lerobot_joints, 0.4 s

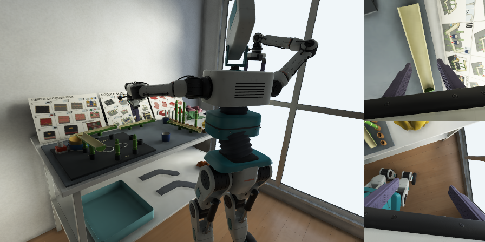R joints 6 133 27 107 -38 102 -149, 300 -323 1224, 0 0 -100, 0 -100 0, 128. L joints 78 50 -76 51 -89 68 103, 649 446 901, 35 -16 -92, 91 29 30, 66. Torso joints 365. Base. Camera -771 600 1285, 90 -34 -28, -34 -94 3
{"right_j1.pos": 6.1, "right_j2.pos": 132.8, "right_j3.pos": 26.5, "right_j4.pos": 107.3, "right_j5.pos": -38.3, "right_j6.pos": 101.5, "right_j7.pos": -148.7, "right_grip.pos": 100, "left_j1.pos": 77.7, "left_j2.pos": 50.4, "left_j3.pos": -75.8, "left_j4.pos": 51.3, "left_j5.pos": -89.2, "left_j6.pos": 68.3, "left_j7.pos": 103.4, "left_grip.pos": 52, "t1.pos": 365.5, "forward.pos": 0.0, "left.pos": 0.0, "turn_left.pos": 0.0}

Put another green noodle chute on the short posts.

{"right_j1.pos": 6.1, "right_j2.pos": 132.8, "right_j3.pos": 26.5, "right_j4.pos": 107.3, "right_j5.pos": -38.2, "right_j6.pos": 101.5, "right_j7.pos": -148.7, "right_grip.pos": 100, "left_j1.pos": 76.5, "left_j2.pos": 48.7, "left_j3.pos": -76.2, "left_j4.pos": 50.0, "left_j5.pos": -90.3, "left_j6.pos": 65.5, "left_j7.pos": 105.7, "left_grip.pos": 52, "t1.pos": 365.5, "forward.pos": 0.0, "left.pos": 0.0, "turn_left.pos": 0.0}
